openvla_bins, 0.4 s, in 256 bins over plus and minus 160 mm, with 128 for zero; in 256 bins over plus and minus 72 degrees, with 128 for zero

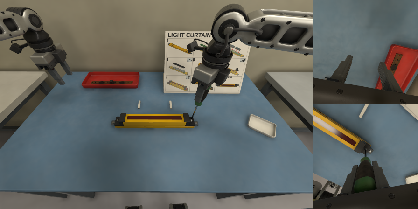R 151 -31 409, 0 66 75, 69 -54 47, 29. L -399 -120 523, 0 66 76, 0 -76 66, 57. Base. Head -2 49. Camera 465, 0 -66 -75

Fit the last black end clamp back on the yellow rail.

128 131 131 127 141 143 45 128 128 128 128 128 128 131 128 128 128 128 128
